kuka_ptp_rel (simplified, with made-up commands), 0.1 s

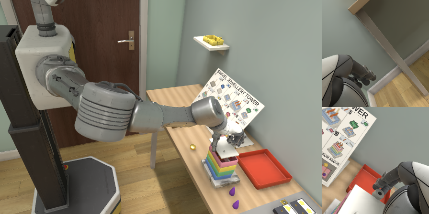R joints 85 95 -107 113 52 -32 66, 637 -492 977, 8 0 -100, 99 -6 8, 87, tips 11 3 134, 26 105 137, 7 105 136, -12 47 60. L joints -50 11 -12 134 1 -40 0, 246 310 668, 13 5 -99, -99 5 -13, 104, tips 9 10 133, 25 -112 135, 7 -113 135, -11 -113 131. Torso joints 693. Base. Camera 182 -943 1550, 30 76 -58, 94 -33 6

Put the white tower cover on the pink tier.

R: PTP_REL {A1 -0.68, A2 -0.32, A3 0.12, A4 -0.37, A5 -0.74, A6 0.40, A7 0.57}
R: GRIP(71.4)
